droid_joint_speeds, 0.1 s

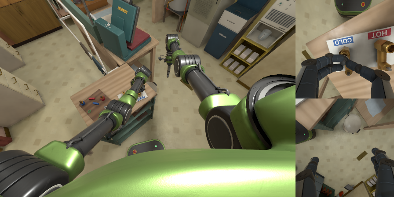R joints 10 57 21 1 -112 2, 689 -328 166, 10 -2 -100, 97 -21 10, 126, tips 0 -75 146, 12 74 147, -12 74 147. L joints -34 38 43 -31 -100 -61, 576 -52 82, -2 -6 -100, 7 100 -6, 3, tips 0 10 129, 12 -10 131, -12 -10 130. Torso joints 795. Base. Camera 97 -17 919, 42 -10 -90, -23 -97 0

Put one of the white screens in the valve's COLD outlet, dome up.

[0.00, -0.01, 0.02, 0.00, -0.01, 0.00, 0.00, 0.000, 0.000, 0.000, 0.000, 0.000, 0.000, 0.000, 0.000, 0.000, 0.01, -0.20, 0.34, 0.02, 0.04, 0.01, 1.00, 0.000, 0.000, 0.000, 0.000, 0.000, 0.000, 0.000, 0.000, 0.000, 0.000, 0.000, 0.000, 0.00]
